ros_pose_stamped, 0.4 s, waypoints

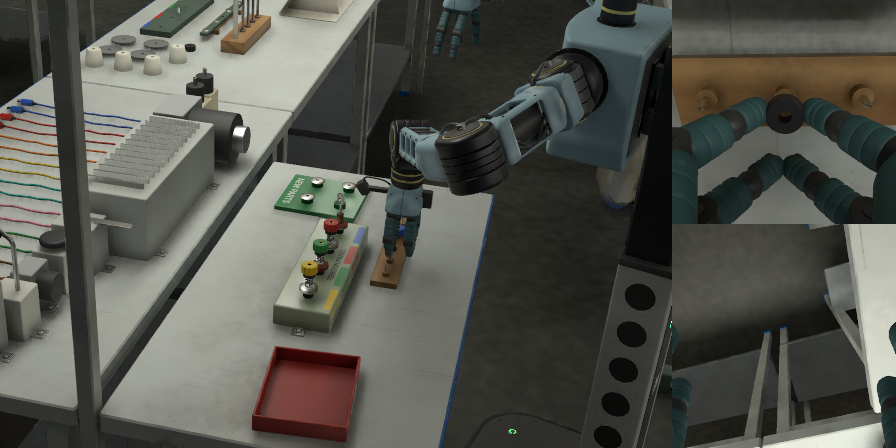R 426 -205 285, 0 0 -100, 0 100 0, 112, tips 19 -66 131, 19 66 131, -19 66 131, -19 -66 131. L 307 288 48, 0 0 -100, 27 -96 0, 16, tips 19 17 131, 19 -16 131, -19 -7 129, -19 6 129. Base. Camera -331 1830 981, 40 -79 -47, -88 -48 6
right_pose: {position: {x: 0.4257, y: -0.2046, z: 0.2846}, orientation: {x: 0.000, y: -1.000, z: 0.000, w: 0.001}}
right_gripper: {position: 0.1117}
right_thumb: {thumb_x: 0.0186, thumb_y: -0.0658, thumb_z: 0.1312}
right_index: {index_x: 0.0186, index_y: 0.0657, index_z: 0.1312}
right_middle: {middle_x: -0.0186, middle_y: 0.0657, middle_z: 0.1312}
right_ring: {ring_x: -0.0186, ring_y: -0.0657, ring_z: 0.1312}
left_pose: {position: {x: 0.3067, y: 0.2877, z: 0.0479}, orientation: {x: 0.991, y: 0.135, z: 0.000, w: 0.000}}
left_gripper: {position: 0.0161}
left_thumb: {thumb_x: 0.0186, thumb_y: 0.0167, thumb_z: 0.1306}
left_index: {index_x: 0.0186, index_y: -0.0156, index_z: 0.1309}
left_middle: {middle_x: -0.0186, middle_y: -0.0070, middle_z: 0.1293}
left_ring: {ring_x: -0.0186, ring_y: 0.0065, ring_z: 0.1293}
base: {forward: 0.0000, left: 0.0000, turn_left: 0.000}

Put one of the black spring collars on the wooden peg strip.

right_pose: {position: {x: 0.4259, y: -0.2046, z: 0.2845}, orientation: {x: 0.000, y: -1.000, z: 0.000, w: 0.000}}
left_pose: {position: {x: 0.3071, y: 0.2877, z: 0.0294}, orientation: {x: 0.991, y: 0.135, z: 0.001, w: 0.000}}
left_gripper: {position: 0.0004}
left_thumb: {thumb_x: 0.0186, thumb_y: 0.0116, thumb_z: 0.1289}
left_index: {index_x: 0.0186, index_y: -0.0073, index_z: 0.1277}
left_middle: {middle_x: -0.0186, middle_y: -0.0040, middle_z: 0.1273}
left_ring: {ring_x: -0.0186, ring_y: 0.0031, ring_z: 0.1274}
base: {forward: 0.0000, left: -0.0001, turn_left: 0.000}
